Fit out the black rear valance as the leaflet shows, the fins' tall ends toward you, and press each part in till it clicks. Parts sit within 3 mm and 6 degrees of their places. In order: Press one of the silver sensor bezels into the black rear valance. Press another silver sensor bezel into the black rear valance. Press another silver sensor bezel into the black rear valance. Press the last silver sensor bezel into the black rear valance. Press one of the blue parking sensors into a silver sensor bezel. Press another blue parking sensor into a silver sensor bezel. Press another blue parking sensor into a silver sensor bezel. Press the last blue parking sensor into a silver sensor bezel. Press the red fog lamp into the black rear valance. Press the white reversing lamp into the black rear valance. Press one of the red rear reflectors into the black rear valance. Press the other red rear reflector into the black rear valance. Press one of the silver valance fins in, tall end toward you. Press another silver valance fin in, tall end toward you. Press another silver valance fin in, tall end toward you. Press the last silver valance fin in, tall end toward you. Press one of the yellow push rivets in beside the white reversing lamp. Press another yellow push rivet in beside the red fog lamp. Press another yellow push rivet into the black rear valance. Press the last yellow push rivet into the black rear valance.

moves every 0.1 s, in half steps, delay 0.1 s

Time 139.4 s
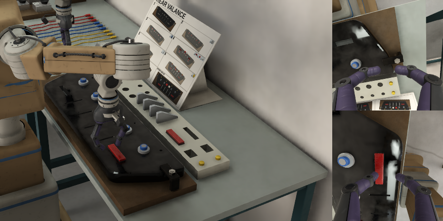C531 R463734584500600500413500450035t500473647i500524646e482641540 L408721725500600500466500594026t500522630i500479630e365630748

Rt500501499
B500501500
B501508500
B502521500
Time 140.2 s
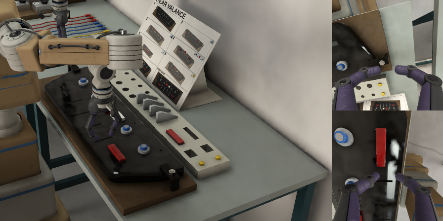C531 R456734599500600500413500450033t500475646i500524646e476640553 L401721741500600500466500594026t500522630i500479630e358631761

B506560500
B505556500
B504545500
B503532500
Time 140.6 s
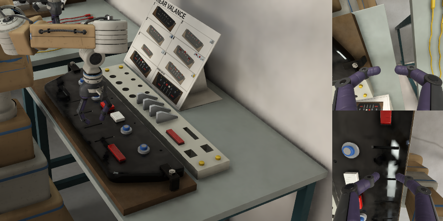C531 R447734620500600500413500450033t500475646i500524646e466640574 L392721762500600500466500594026t500522630i500479630e349630783

B502516500
hold
hold
hold
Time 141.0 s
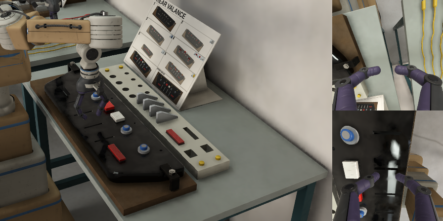C531 R445734625500600500413500450033t500475646i500524646e462641581 L390721767500600500466500594026t500522630i500479630e347630790

hold
hold
hold
hold
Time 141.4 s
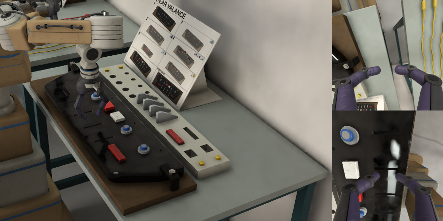C531 R445734626500600500413500450033t500475646i500524646e462640582 L389721768500600500466500594026t500522630i500479630e346630791

R522500496
R546500496t500501500
R575502494
R592504494
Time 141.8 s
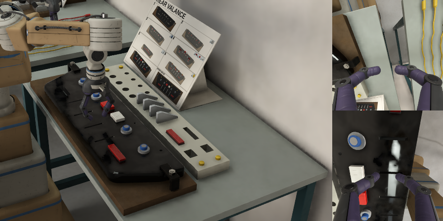C531 R453735625499600500413500450032t500476646i500524646e461641578 L390721767500600500466500594026t500522630i500479630e346630790

R604504493
R606504492
R604504493
R604504493e510498530
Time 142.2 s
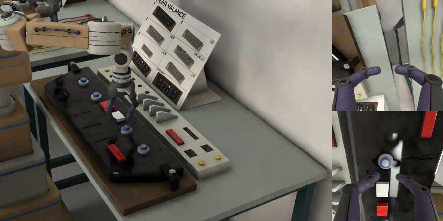C531 R473736624499600500413499450032t500476646i500524646e461642577 L390721767500600500466500594026t500522630i500479630e346630790

R602504494e512494540
R604502493e514502547
R605504494e517510560
R602508494
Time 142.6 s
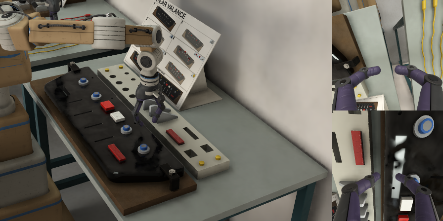C531 R495737622499600500413499450032t500476646i500524646e463642584 L390721767500600500466500594026t500522630i500479630e346630790

R595518494
R579528496
R552534499e505558578
R527532500e498558558
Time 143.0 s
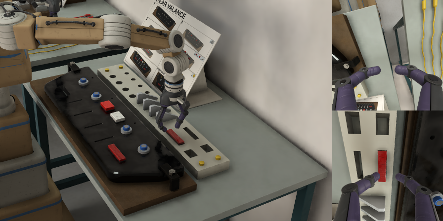C531 R514743621499600500413499450032t500476646i500524646e466651603 L390721767500600500466500594026t500522630i500479630e346630790

R507520500
hold
hold
hold
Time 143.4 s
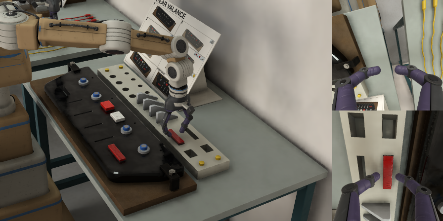C531 R516746621500600500413500450032t500476646i500524646e466655607 L390721767500600500466500594026t500522630i500479630e346630790

hold
hold
R494498499
R492498499
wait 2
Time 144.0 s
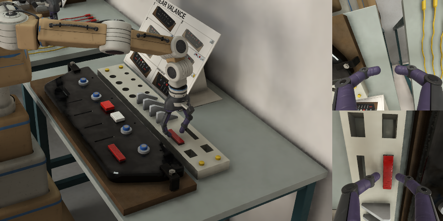C531 R515746621500600500413500450032t500476646i500524646e466655606 L390721767500600500466500594026t500522630i500479630e346630790

hold
R496510501
R494520502t500505500i500495500
R493520500
R494510499t500505500
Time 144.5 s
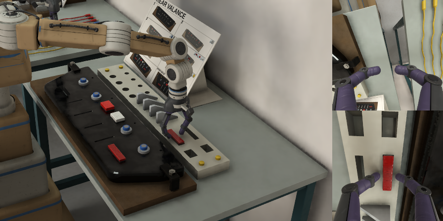C531 R515749622500600500413500450030t500477646i500524646e466657607 L390721767500600500466500594026t500522630i500479630e346630790

Rt500505500i500495500
hold
Rt500505500i500496500
Rt500502499i500496499
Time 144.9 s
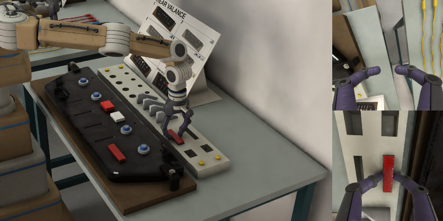C531 R515750622500600500413500450019t500483646i500519646e466658607 L390721767500600500466500594026t500522630i500479630e346630790

Rt500507497i500489496
R493500498t500512495i500482493
R493486498t500513495i500481493
R493466498
R486438505
R472422513
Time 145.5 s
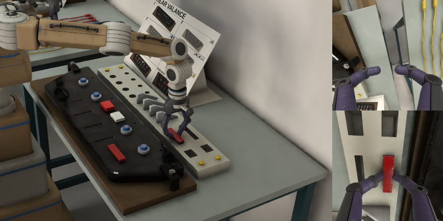C531 R515747622500600500413500450017t500484646i500517646e466655606 L390721767500600500466500594026t500522630i500479630e346630790

R444428529
R420446544
R406466554e495472474
R400484559e497480492
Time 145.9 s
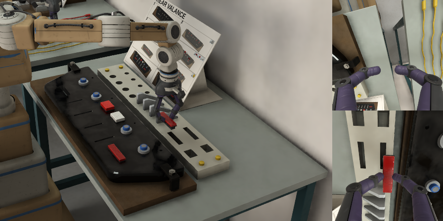C531 R504733629501600500413501450017t500484646i500517646e465644594 L390721767500600500466500594026t500522630i500479630e346630790

R396494562e499482508
R397498559e500484520
R396498562e501488529
R398498560
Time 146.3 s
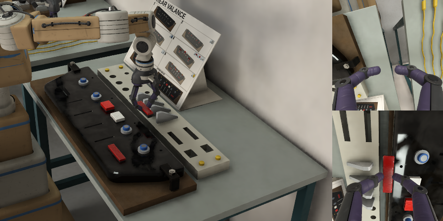C531 R483732641501600500413501450017t500484646i500517646e465640596 L390721767500600500466500594026t500522630i500479630e346630790

R396498562
R400498559e499488563
R400498559e495482574
R400498559
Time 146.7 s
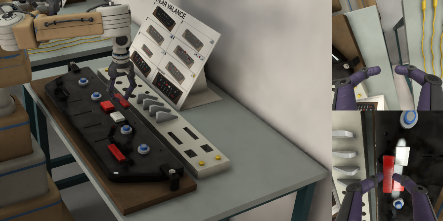C531 R465732652501600500413501450017t500484646i500517646e465640604 L390721767500600500466500594026t500522630i500479630e346630790

R401498558
R401498558
R401498558
R398498560e466492595
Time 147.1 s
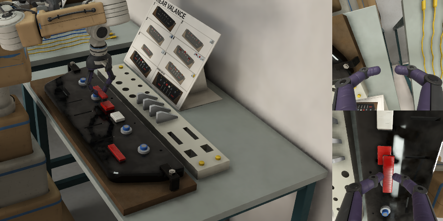C531 R445732665501600500413500450017t500484646i500517646e463639621 L390721767500600500466500594026t500522630i500479630e346630790

R401498558e454484596
R401500558e449490592
R406506554
R417514549
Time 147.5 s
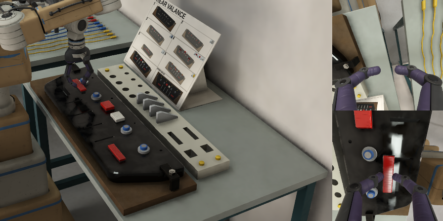C531 R425732677500600500413500450017t500484646i500517646e454637641 L389721768500600500466500594026t500522630i500479630e346630790

R441524534
R466528518
R486518505
hold
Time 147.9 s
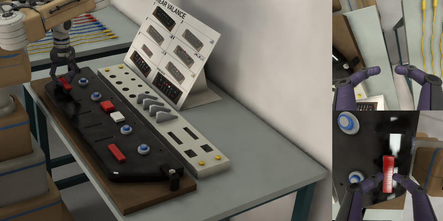C531 R412737685500600499413500450017t500484646i500517646e445642653 L389721768500600500466500594026t500522630i500479630e346630790

hold
hold
hold
hold
hold
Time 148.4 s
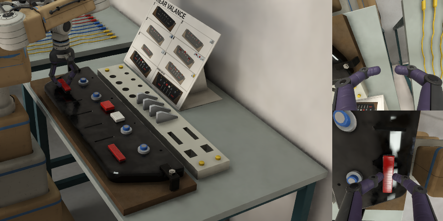C531 R411738686500600500413500450017t500484646i500517646e445642653 L389721768500600500466500594026t500522630i500479630e346630790

R502498496
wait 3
R499500496
R498504494
R498508494
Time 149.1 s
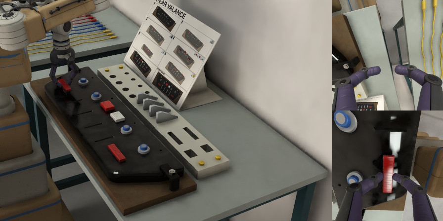C531 R412738685500600500413500450017t500484646i500517646e445643653 L389721768500600500466500594026t500522630i500479630e346630790

R499508496
hold
R500500497
hold
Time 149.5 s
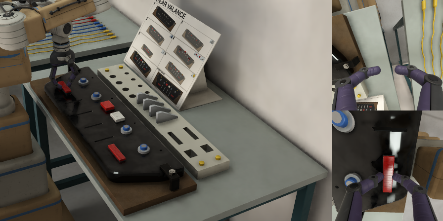C531 R412740685500600500413500450017t500484646i500517646e445644653 L389721768500600500466500594026t500522630i500479630e346630790

hold
R500502497
R500508497t500509497i500486495
R499508496t500503499i500495499
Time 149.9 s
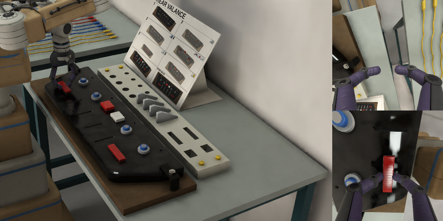C531 R412740685500600500413500450017t500484645i500517646e445644653 L389721768500600500466500594026t500522630i500479630e346630790

Rt500499500i500501500
R501490494t500497500i500503500
R498480494t500495500i500505500
R479482485t500492500i500506500
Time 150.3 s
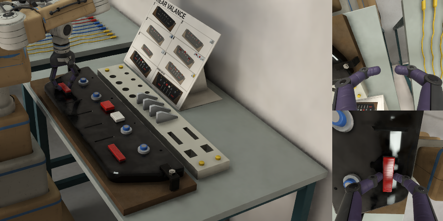C531 R412741685500600500413500450021t500482646i500519646e445645653 L389721767500600500466500594026t500522630i500479630e346630790

R463492477500498500500t500494500i500504500
R467506482t500497500
R486514491
R498518497
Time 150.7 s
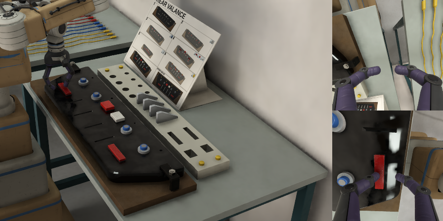C531 R407739682500600500414500449033t500475646i500524646e444644654 L389721767500600500466500594026t500522630i500479630e346630790

R498524497t500500501
R496524495t500499502
hold
Rt500497503
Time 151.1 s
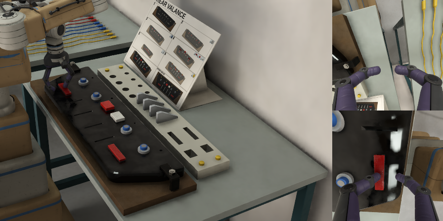C531 R407741683502600501414503450031t500477644i500524646e443645655 L389721767500600500466500594026t500522630i500479630e346630790

Rt500496504
R495516494
R494498492
R500482493496502505500t500500503i500496500
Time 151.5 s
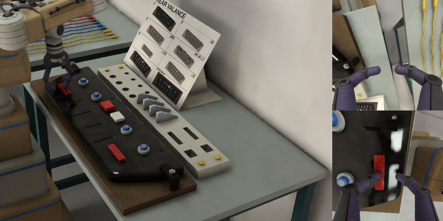C531 R407740683502600502414503450031t500477645i500524646e443645655 L389721767500600500466500594026t500522630i500479630e346630790

R524476495496512505500t500504500
R548476497498524504500t500506499i500496500
R564484495500534503500t500506498i500496499
R566490496500538500500t500501499i500500501
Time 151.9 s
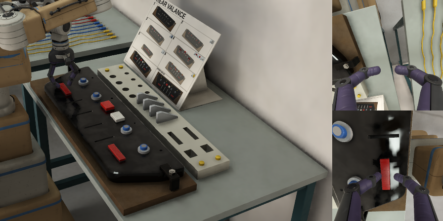C531 R413736682500600500409500459024t500480646i500520646e447642651 L389721767500600500466500594026t500522630i500479630e346630790

R569494496500540500500i500499500
R568496497500540500500t500499501
R566498496500538500500i500499500e522496466
R566498496502540499500
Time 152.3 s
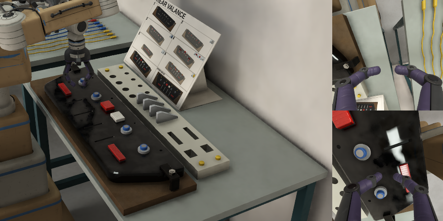C531 R427736682499600500401499487023t500480646i500519646e453642643 L389721767500600500466500594026t500522630i500479630e346630790

R568498497502540499500
R568498497499538498500
R566498496499538498500
R566498496502540499500
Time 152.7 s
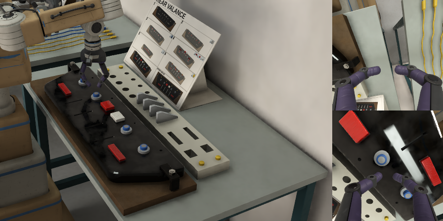C531 R442736682499600499401500515022t500480646i500519647e457642637 L389721767500600500466500594026t500522630i500479630e346631790

R566498496502538499500
R569498496500540500500
R568498497500540500500
R566498496500538497500
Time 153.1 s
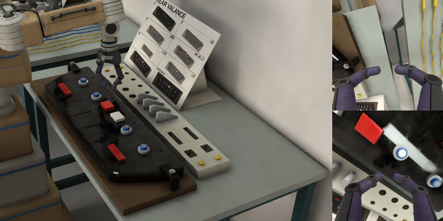C531 R458736682499600500411499546022t500480646i500519647e459644633 L389721767500600500466500594026t500522630i500479630e346631790

R566498496500538497500
R568498497502540499500
R568498497502540499500
R566498496500540497500
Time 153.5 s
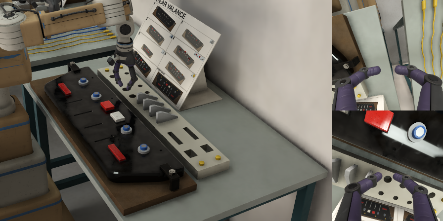C531 R471736682499600500425499566022t500480646i500519647e459645633 L389721767500600500466500594026t500522630i500479630e346631790

R566498496499538498500
R565500497500538500500
R555504497502528499500
R542506496500516497500
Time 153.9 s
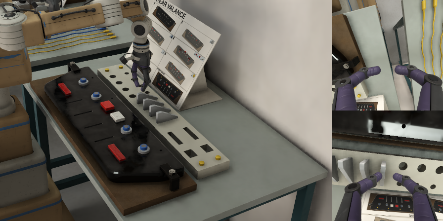C531 R484736681499600500446500584022t500480646i500519647e457648638 L389721767500600500466500594026t500522630i500479630e346631790

R522504496
R506498498500502497500
hold
hold
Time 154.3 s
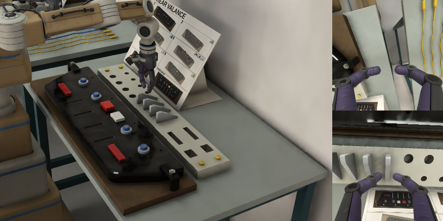C531 R489737682500600500450500587022t500480646i500519647e454651642 L389721768500600500466500594026t500522630i500479630e346631790

hold
R496498495
R495498494
hold
R495498494
